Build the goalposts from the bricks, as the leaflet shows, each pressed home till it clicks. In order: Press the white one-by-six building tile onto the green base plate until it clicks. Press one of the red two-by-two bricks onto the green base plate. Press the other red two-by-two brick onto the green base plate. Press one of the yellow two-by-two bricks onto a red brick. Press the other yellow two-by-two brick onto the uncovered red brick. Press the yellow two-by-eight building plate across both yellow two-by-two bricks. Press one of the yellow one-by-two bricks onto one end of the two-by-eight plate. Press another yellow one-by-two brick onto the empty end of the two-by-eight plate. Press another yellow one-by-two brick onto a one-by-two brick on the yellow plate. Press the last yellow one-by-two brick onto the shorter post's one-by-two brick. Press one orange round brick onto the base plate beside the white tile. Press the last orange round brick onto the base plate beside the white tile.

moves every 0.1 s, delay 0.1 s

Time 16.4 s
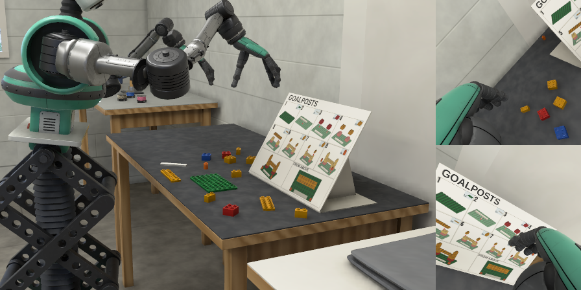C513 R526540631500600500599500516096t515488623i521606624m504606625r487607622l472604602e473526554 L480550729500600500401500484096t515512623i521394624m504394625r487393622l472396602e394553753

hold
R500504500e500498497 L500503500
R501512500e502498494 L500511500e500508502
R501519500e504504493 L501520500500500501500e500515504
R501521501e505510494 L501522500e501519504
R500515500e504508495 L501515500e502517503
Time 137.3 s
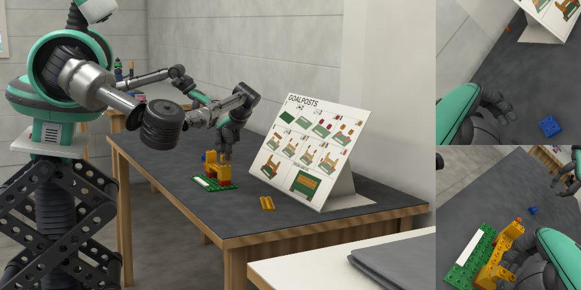C513 R505595640498600502460497591010t515534624i523559626m506559625r490542556l478542551e469556553 L488590733500600500401500513022t515472624i523435625m506434625r490460566l478461560e383562754

R499504501501501501500
R500505500
R500505500
R500505500
R500505500
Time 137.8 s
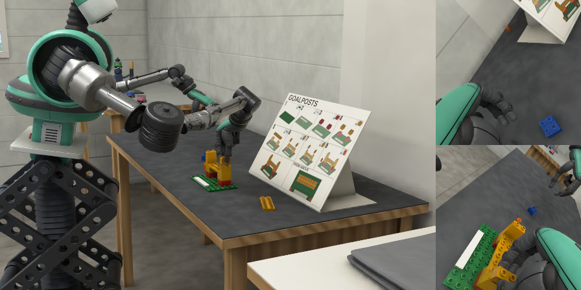C513 R505598640497600503460496592010t514534624i523558625m506559625r490543556l478542551e468557553 L488590733500600500401500513022t515472624i523435625m506434625r490460566l478461560e383562754

R499505500
R499506499
R500507499
R500508499
R500509499
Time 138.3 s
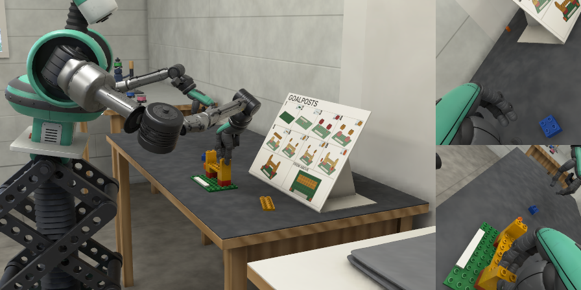C513 R505599641497600503461496592010t514534624i523558625m506559625r490543556l478542551e468557553 L487590733500600500401500513022t515472624i523435625m506434625r490460566l478461560e383562754

R500510499
R501500500500500500500
R500500500t504523491
hold
hold
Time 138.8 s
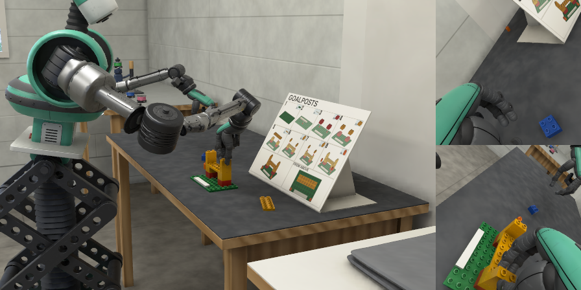C513 R505599641497600503461496592010t514534624i523558625m506559625r490543556l478542551e468558553 L488590733500600500401500513022t515472624i523435625m506434625r490460566l478461560e383562754

hold
hold
R499500499499499501500t503519494i498490497m500491496 L490499506500499500500
Rt501507498i499496499m500496499 L478499513
R499498500t500499500i500500499m500501500 L467499518500498500500
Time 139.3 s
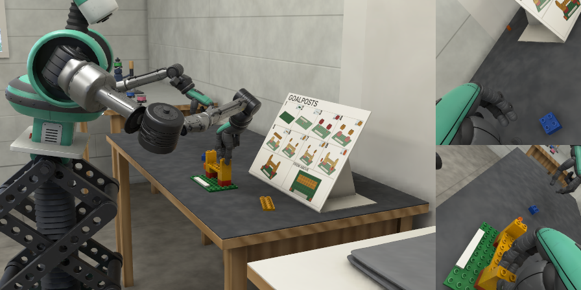C513 R505599640497600503460496592010t514534624i523559626m506559625r490543556l478542551e468557553 L485590735500600500401500513022t515472624i523435625m506434625r490460566l478461560e382562753

R499496500t500499500i500501500 L460499522500497500500
R500486500t500499500i500502500m500502500 L456499525500497501500
R500476503t500498500i500502500m500502500 L454498526500497501500
R496468515500502500500t500496500i500505500m500504500r500499501l500500501 L454498527500496501500
R492466529500504499500t501497500r500497503l500498504 L454499527500496501500
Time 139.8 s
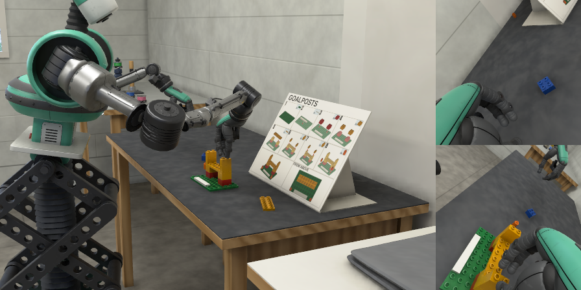C513 R504590643497600502461496592018t514530624i523562626m506563626r490543556l478542551e470555554 L461589748501600500400501506022t515472624i523435625m506434625r490460566l478461560e359570740

R488473542499506499500r500497504l500499503 L454499527500497501500
R485485550499508500500r500499506l500499504e512493529 L454499526500497501500
R484493554499508500500r500500504l500500503 L454499526500497501500
R484498555499508499500l501498504 L454499526500497501500
R484505554499508499500r500500502 L454498526500497500500
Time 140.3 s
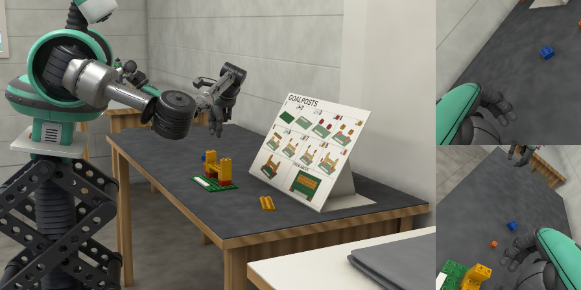C513 R497582668498600500473499596022t515528624i523566626m506565626r490540563l478540557e475552570 L436588762500600500400500501022t515472624i523435625m506434625r490460566l478461560e346572726

R484511553500508499500r500500502l501499503 L454498526500497500500
R485522547500507499500r500500502 L455499526500497501500
R487534540500506499500r500500502 L455499526500497501500
R491544529500504499500 L455499526500497501500
R494548518500503499500e492515514 L455499526500497501500
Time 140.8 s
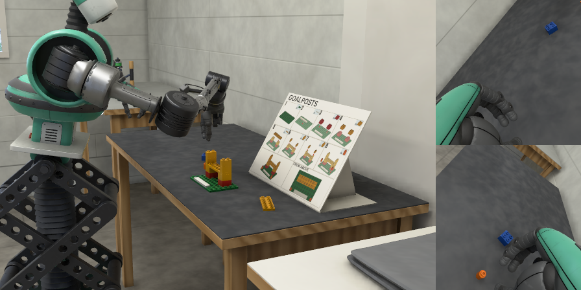C513 R490595691499600499484500599022t515528624i523566626m506565626r490540566l479539560e474556588 L412588776500600500400500495022t515472624i523435625m506434625r490460566l478461560e340571718

R497543508 L455500526500496500500
R499533502 L455501526500496500500
R500518500 L457505524500497501500
R500507500 L461510522500498501500
R500501500 L473516515501498501500
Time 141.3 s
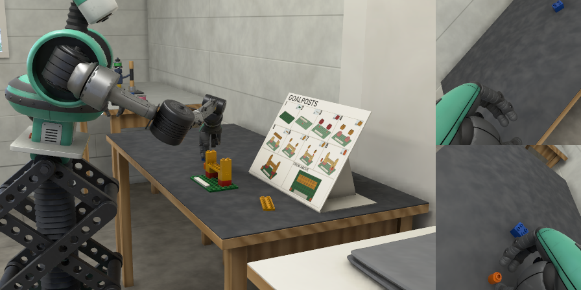C513 R489609694499600500486500599022t515528624i523566626m506565626r490540566l479539560e471561590 L391589788500600500401500489022t515472624i523435625m506434625r490460566l478461560e338569717

L485518509
L494513503
L498504501
hold
hold
R500502499
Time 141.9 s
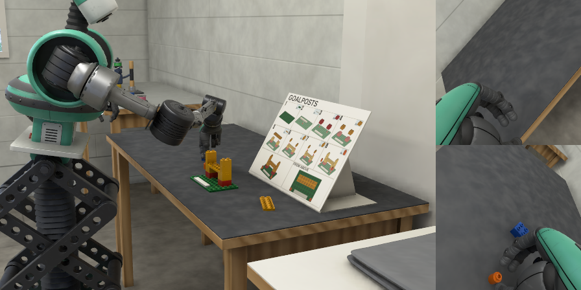C513 R489610694499600500486500599022t515528624i523566626m506565626r490540566l479539560e471561590 L385595792500600500401500488022t515472624i523435625m506434625r490460566l478461560e337569716

R499505499
R499510499
R500513499
R500511500
R500507500500501499500
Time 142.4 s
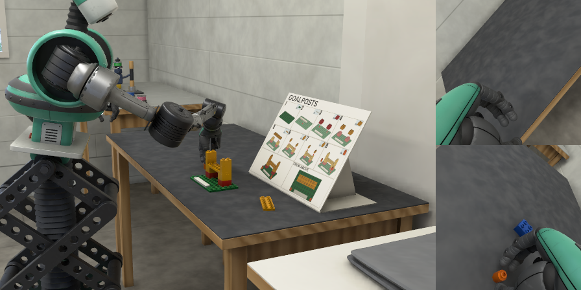C513 R489613693499600500486500599022t515528624i523566626m506565626r490540566l479539560e470563590 L385595792500600501401500488022t515472624i523435625m506434625r490460566l478461560e337569716

R500503500
hold
hold
Rt500505500i500493499m501494499
hold
Ri500494500m500495500
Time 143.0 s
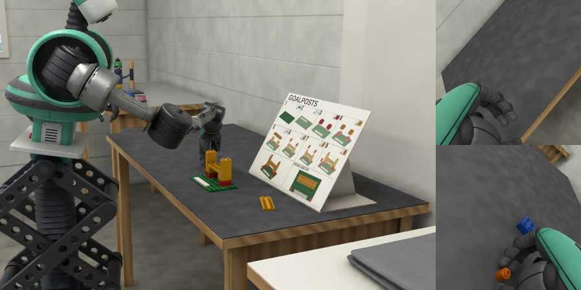C513 R489615693500600500486500599016t515530624i523562625m506562625r490540566l479539560e470563590 L385595792500600500401500488022t515472624i523435625m506434625r490460566l478461560e337569716

Rt500504500i500496500m500496500
Rt500504500i500495500m500496500
Rt501500500i500499500m500499500
Rt501508497i499496498m499497498r500500499l500500499
Rt502516494i499493497m499493496r500500497l500500497
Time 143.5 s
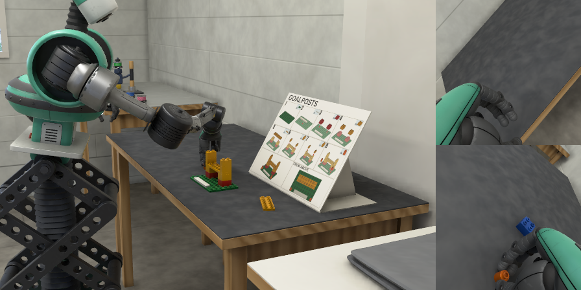C513 R489615693500600500486500599011t515532625i524557626m507558626r490540566l479539560e470563590 L385595792500600500401500488022t515472624i523435625m506434625r490460566l478461560e337569716

Rt502522492i498490496m499491495l501500497
Rt502519493r500500497
R498493499500499500500t501519493i498489496r500500497l501501497
R496481497500498500500
R486476491500494500500r500500497l500500498
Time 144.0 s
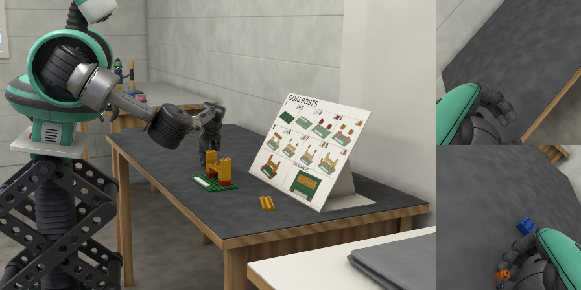C513 R488613693500600500486501599006t515535624i524557625m505557624r490540561l479540555e471563589 L385595792500600500401500488022t515472624i523435625m506434625r490460566l478461560e337569716

R471480482501488500500i497491496m500491496r500500497l500500498
R465487470501482501500
R471493459500477501500e501499466
R487497452500476501500i498490496r500501498l500501498
R505501451500478501500
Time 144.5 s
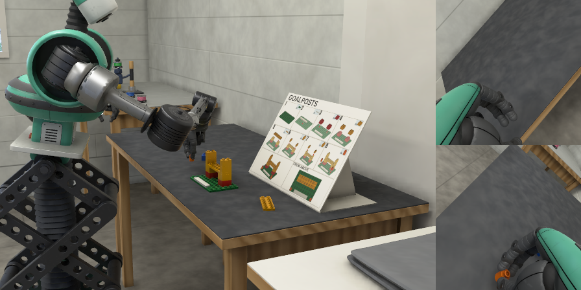C513 R476606681500600501462500593006t515536623i523557625m505557625r490540558l479540553e471562577 L385595792500600500401500488022t515472624i523435625m506434625r490460566l478461560e337569716

R513507459500483501500
R511515472499489501500r499502499l500501499 L500500500
R506516485499494500500
R502509494499497500500
hold
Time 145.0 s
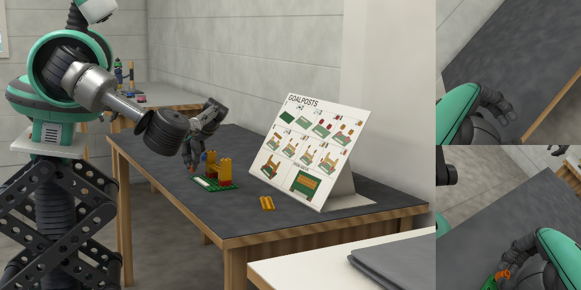C513 R480611663500600501439499579006t515536623i524556625m505557625r490542556l478542551e470563567 L385595792500600501401500488022t515472624i523435625m506434625r490460566l478461560e337569716

hold
hold
R501501500501500501500
R501502500503500502500
R501503500503500502500
R500504499
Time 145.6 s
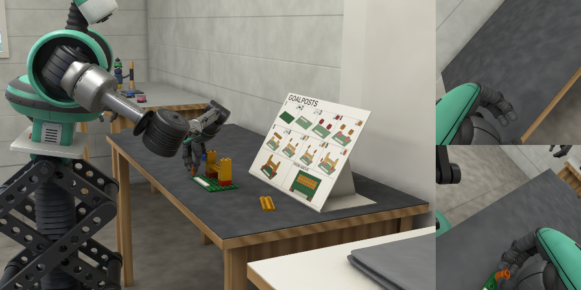C513 R480612663498600503438497579006t515536623i524556625m505557625r490543556l478542551e469564567 L385595792500600500401500488022t515472624i523435625m506434625r490460566l478461560e338569716

R500505499
R500505500
R500504500
R500505500
R500507500
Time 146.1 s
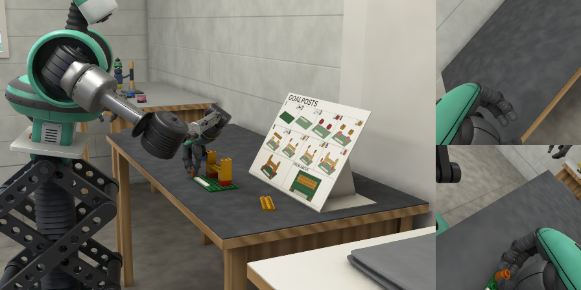C513 R480613663498600503438496579006t515536623i524556625m505557624r490543556l478542551e469564567 L385595792500600501401500488022t515472624i523435625m506434625r490460566l478461560e338569716

R500509500
R501500500500500500500
R500500500
hold
hold
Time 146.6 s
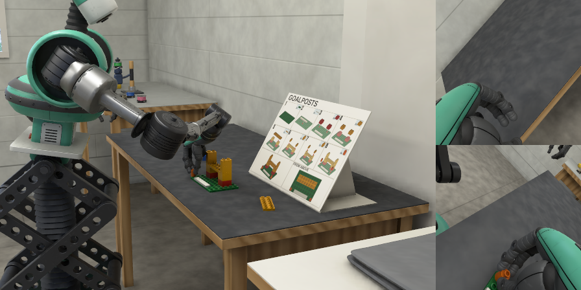C513 R480613663497600504438495579006t515536623i524556625m505557624r490543556l478542551e469565566 L385595792500600500401500488022t515472624i523435625m506434625r490460566l478461560e337569716

R500501500
hold
hold
R500499500
R500497500
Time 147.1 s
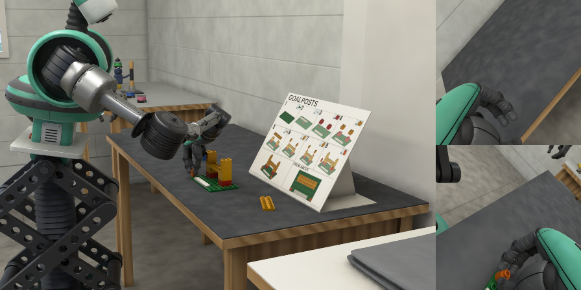C513 R480613663498600504438496579006t515536623i524556625m505557624r490543556l478542551e469565567 L385595792500600501401500488022t515472624i523435625m506434625r490460566l478461560e337569716

R500496500
R500497500500500501500
R500501500
R500504500
R500505500
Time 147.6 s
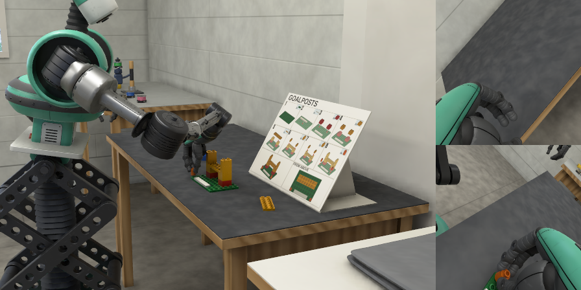C513 R480612663497600504438495579006t515536623i524556625m505557625r490543556l478542551e469564567 L385595792500600501401500488022t515472624i523435625m506434625r490460566l478461560e337569716

R500504500
R500506500
R500508500
R500509500
R501500500500500500500
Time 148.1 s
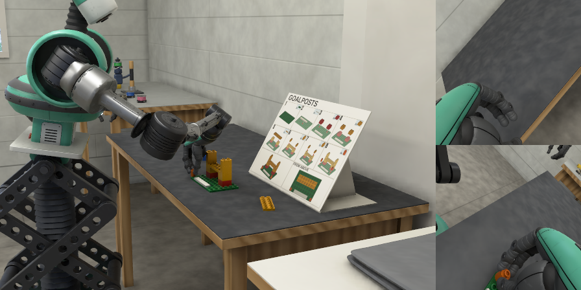C513 R480613663497600504438495579006t515536623i524556625m505557624r490543556l478542551e468565567 L385595792500600501401500488022t515472624i523435625m506434625r490460566l478461560e338569716

hold
hold
hold
hold
hold
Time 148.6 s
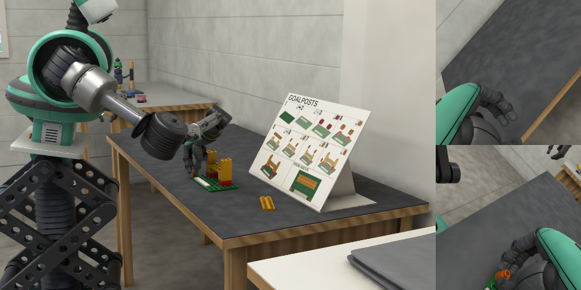C513 R480613663497600504438495579006t515536623i524556625m505557625r490543556l478542551e468565567 L385595792500600500401500488022t515472624i523435625m506434625r490460566l478461560e337569716

hold
R499501500499500500500t503521492m500490495
R499503500i497489496
R500504500
R500505500m500489495
R499505500
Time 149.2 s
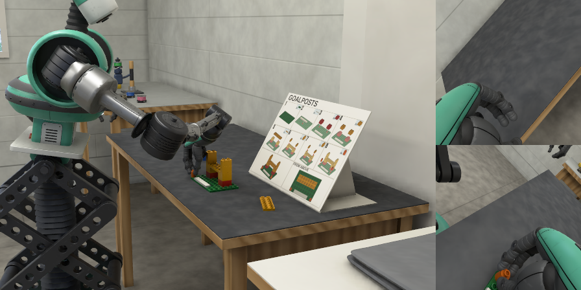C513 R480614663497600503438496579006t515536623i524557625m505557625r490543556l478542551e468565567 L385595792500600501401500488022t515472624i523435625m506434625r490460566l478461560e337569716

R499506499
R499508499
R499509499
R499509499
R501500500500500500500
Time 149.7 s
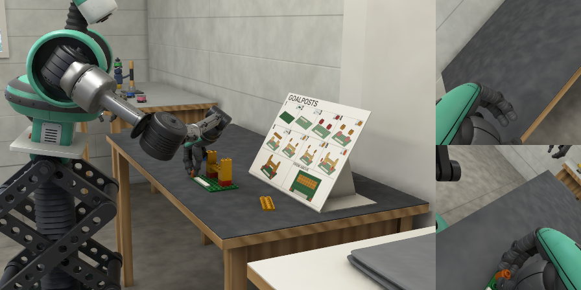C513 R480614663497600504438495579006t515536624i523556625m505557624r490543556l478542551e468565567 L385595792500600501401500488022t515472624i523435625m506434625r490460566l478461560e338569716

R500500500
hold
hold
hold
hold
R499500500499500501500t502519493i498490496m500491496
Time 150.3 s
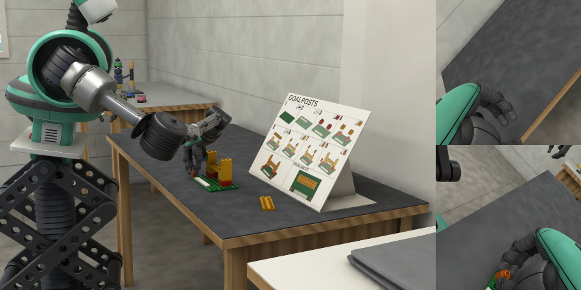C513 R480614663497600504438495579006t516536624i523557625m505557625r490543556l478542551e468565567 L385595792500600501401500488022t515472624i523435625m506434625r490460566l478461560e337569716

Rt501509497i499495498m500496498
R499498500t500499500i500501500m500501500
R499495500t500499500
R500486500t500499500i500502500m500502500
R501476499500501500500t500498500i500502500m500502500
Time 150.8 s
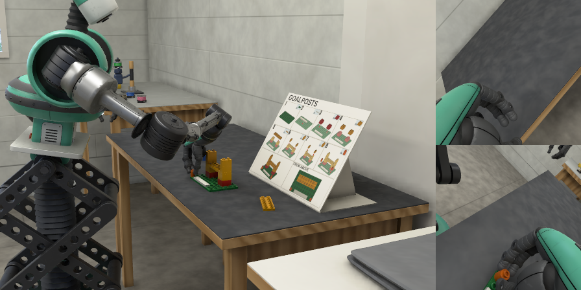C513 R480612663496600503438495579010t515533624i524559625m505559625r490543556l478542551e469564567 L385595792500600500401500488022t515472624i523435625m506434625r490460566l478461560e337569716

R503463496500503500500t500497500i500504500m500504500
R505454491500506500500t500495500i500506500m500506500r500500503l500499504
R509453482499513500500m501505500r500499504l500499503
R513458472499520501500r500498507l501498506e498481466
R516469464499525501500r500499504l500499503e492482458
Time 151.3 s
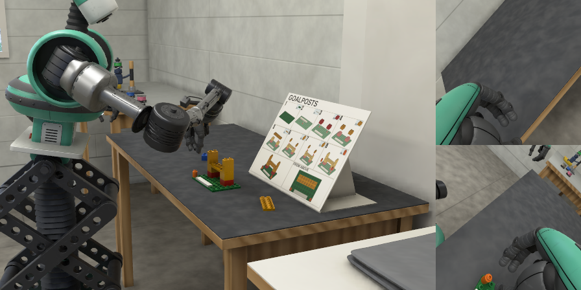C513 R483590656497600503454496589022t515528624i524565625m506565625r490541560l478540555e470557557 L385595792500600500401500488022t515472624i523435625m506434625r490460566l478461560e337569716

R517480460499527500500r500501503l500500503
R518490459498528500500r500500502l500500502
R518496459498529500500r500500502
R518499459498529500500l501500501
R518500459498528500500r500499501l501500501
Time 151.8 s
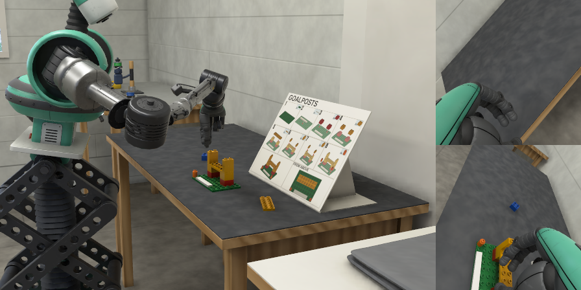C513 R492584636498600502499498600022t515528624i524565625m506565625r490541564l478539558e462551539 L385595792500600500401500488022t515472624i523435625m506434625r490460566l478461560e337569716

R518500459499528500500r500499501
R517500459499528500500r500499501
R517500459498529500500
R518501459498529500500
R517503460499527499500
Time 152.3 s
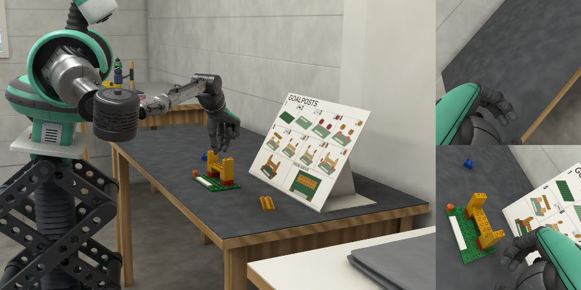C513 R503585613498600500554501584022t515528624i524565625m506565625r490540566l479539559e446543520 L385595792500600500401500488022t515472624i523435625m506434625r490460566l478461560e337569716

R516506463499525499500
R512511472499520500500
R508514481499514500500
R504511490499507500500
hold
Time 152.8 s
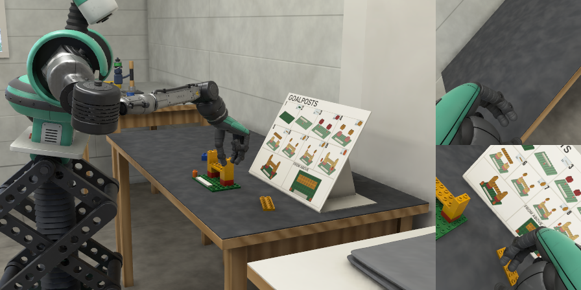C513 R508590599499600500578501563022t515528624i524565625m506565625r490540566l479539559e439539516 L385595792500600501401500488022t515472624i523435625m506434625r490460566l478461560e337569716

hold
hold
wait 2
B499501496
B498503489
B497505481
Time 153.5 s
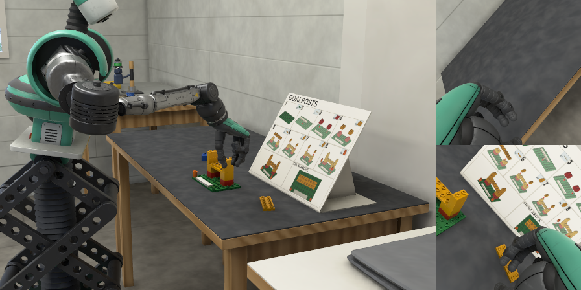C513 R508590598499600499579501562022t515528624i524565625m506565625r490540566l479539559e437539516 L387595792500600501401500489022t515472624i523435625m506434625r490460566l478461560e338569717

B497507473
B496509465
B494511458
B493513452
B492515445
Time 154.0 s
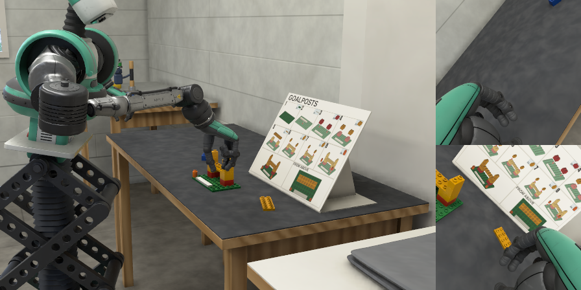C513 R500590588499600500585501552022t515528624i524565625m506565625r490540566l479539559e423539514 L403595795500600501400500501022t515472624i523435625m506434625r490460566l478461560e344569725

B492516439
B491517433
B491519429
B490520425
B490521421
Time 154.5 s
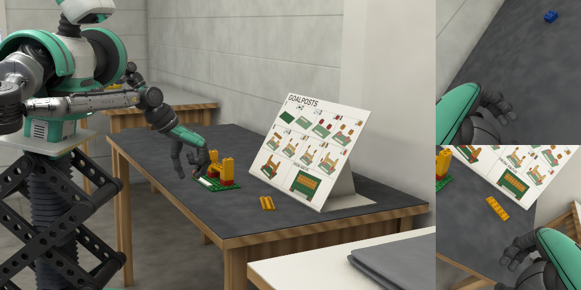C513 R478590569499600500596501528022t515528624i524565625m506565625r490540566l479539559e382539519 L439595794500600501404500528022t515472624i523435625m506434625r490460566l478461560e366569743

B490522418
B489523416
B489522416
B489522415
B489523415
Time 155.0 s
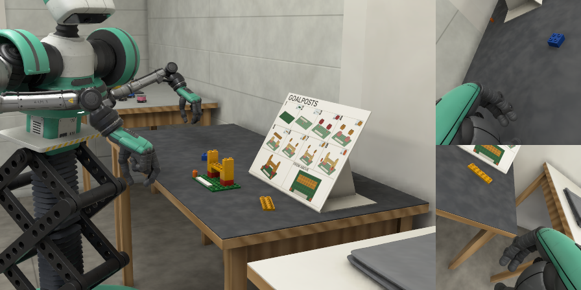C513 R450590556499600500600501500022t515528624i524565625m506565625r490540566l479539559e348539532 L475595783500600501415500553022t515472624i523435625m506434625r490460566l478461560e388569753

B489523416
B490522418
B490521421
B490520424
B490519428
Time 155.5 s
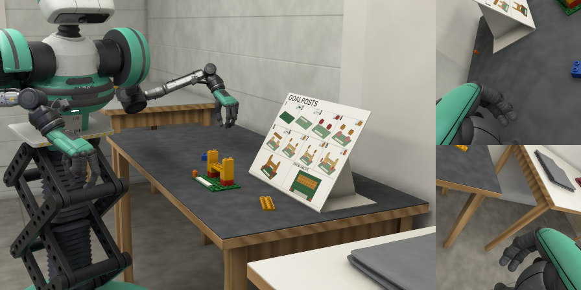C513 R415590551499600501595501467022t515528624i524565625m506565625r490540566l479539559e307539565 L513595758500600501437500578022t515472624i523435625m506434625r490460566l478461560e423569758

B491518433
B492516438
B493515444
B493513450
B494511457
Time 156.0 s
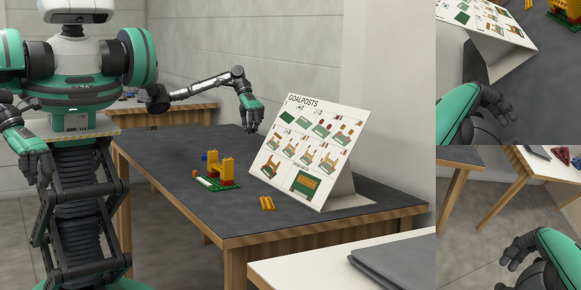C513 R391590554499600501585501447022t515528624i524565625m506565625r490540566l479539559e289539592 L532595734500600501456500590022t515472624i523435625m506434625r490460566l478461560e445569754

B495509464
B496507472
B497505480
B498503488
hold
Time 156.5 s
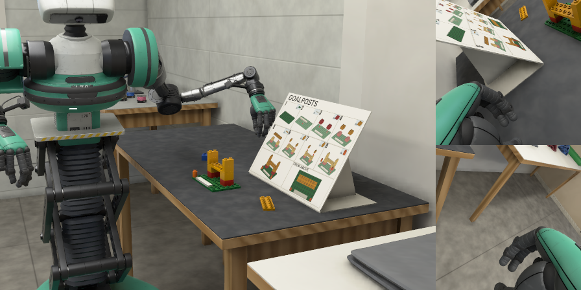C513 R381590557499600501580501440022t515528624i524565625m506565625r490540566l479539559e283539603 L538595723500600501464500593022t515472624i523435625m506434625r490460566l478461560e453569751

hold
hold
hold
hold
L512503501501500498500
L525506502501501496500
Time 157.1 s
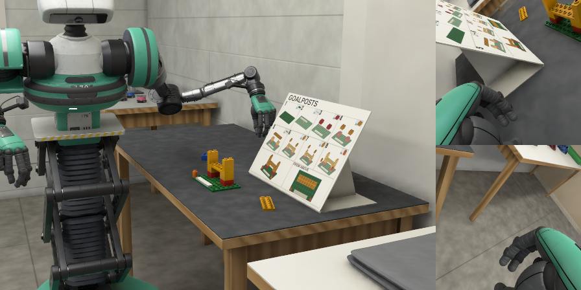C513 R380590558499600501579501439022t515528624i524565625m506565625r490540566l479539559e283539605 L539595723501600501465500594022t515472624i523435625m506434625r490460566l478461560e454569751

L537509503501501495500
L544512504502501494500
L548513504503501493500
L550513502503501492500
L550512496503501492500
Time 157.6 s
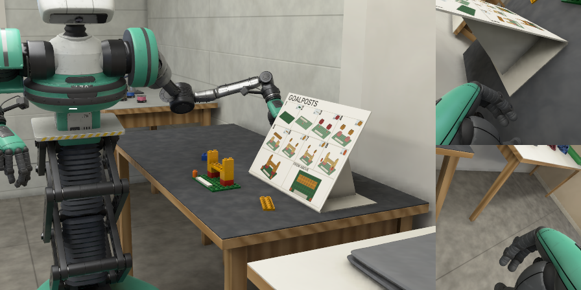C513 R381590558499600501579501439022t515528624i524565625m506565625r490540566l479539559e283539605 L561601725510599504466500594022t515472624i523435625m506434625r490460566l478461560e471566746

L549512489503501493500
L547511480502501494500
L543509472502501495500
L537507463501500496500
L531505457
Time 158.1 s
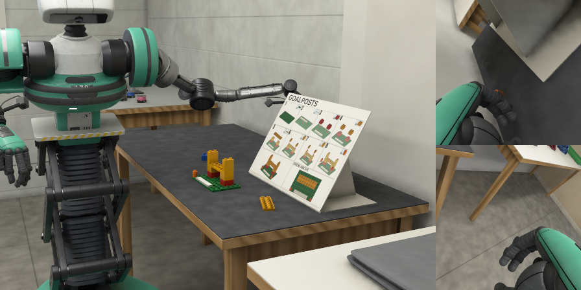C513 R381590558499600501579501439022t515528624i524565625m506565625r490540566l479539559e283539605 L585607716520598507468500595022t515472624i523435625m506434625r490460566l478461560e490561734

L526504457
L522503460
L517502468500500499500
L512501477
L506501488
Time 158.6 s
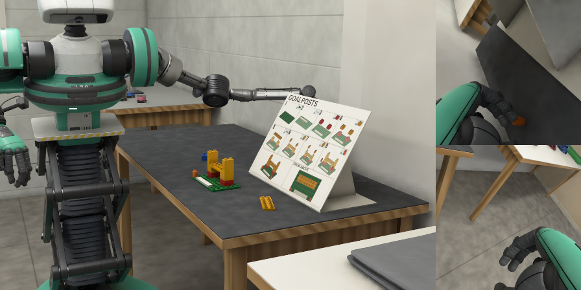C513 R381590557499600501579501439022t515528624i524565625m506565625r490540566l479539559e283539605 L597609697521598507468500595022t515472624i523435625m506434625r490460566l478461560e499557724

L502500495
hold
L500499500
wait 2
L500503500
L501507499
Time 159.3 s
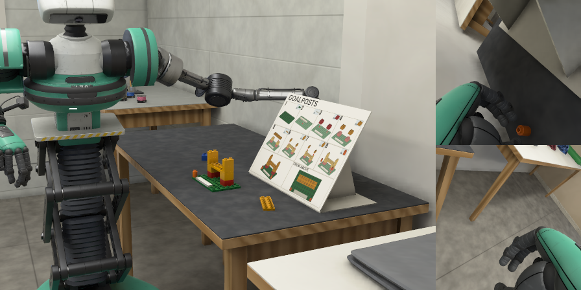C513 R381590557499600501579501439022t515528624i524565625m506565625r490540566l479539559e283539605 L598609694521597507468500595022t515472624i523435625m506434625r490460566l478461560e501557721

L501511499500501500500
L500512500
L500511500
L500508500
hold
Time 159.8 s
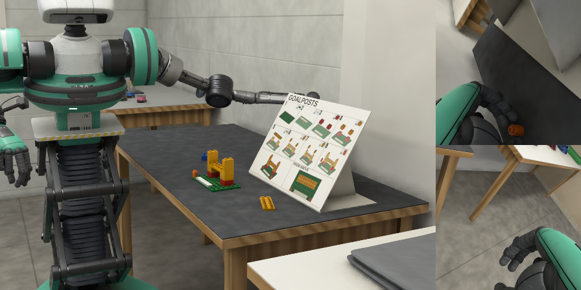C513 R381590557499600501579501439022t515528624i524565625m506565625r490540566l479539559e283539605 L599614694521597507469500595022t515472624i523435625m506434625r490460566l478461560e502557719

hold
hold
Lt500496500i500504500m500505500
hold
Li500505500m500505500
Lt500497500i500505500m500505500
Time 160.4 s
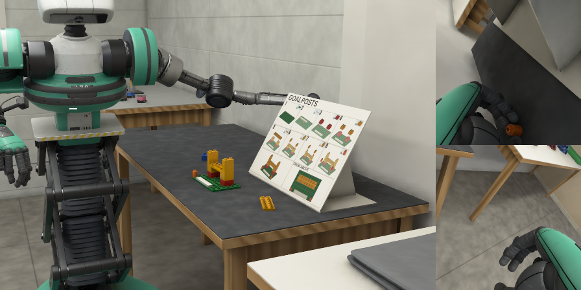C513 R380590557499600501579501439022t515528624i524565625m506565625r490540566l479539559e283539605 L599615694521597507468500595016t515469624i523438625m506438626r490460566l478461560e502557719

Lt500497500i500505500m500505500
Lt500499500i500505500m500501499
Lt500502500i500505500
Li500505500
Lt500495499i500502499m500503499
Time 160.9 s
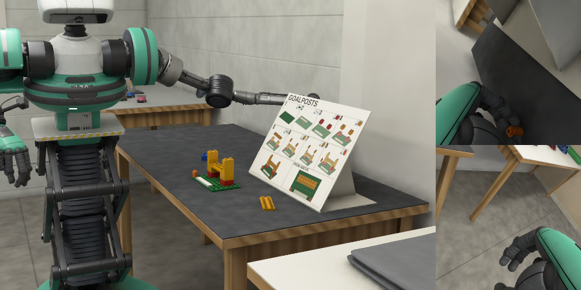C513 R380590557499600501579501439022t515528624i524565625m506565625r490540566l479539559e283539605 L599615694521597507468500595011t515469624i524445626m506441625r490460566l478461560e502557719

Lt501485496i499503498m500506498r500500497l500500498
Lt501487497i499503498l501500497
Lt501488496i498505497m500507497r500500497
Lt501487495i498507497m500509496r500500497l501499497
Lt501485495r500500497
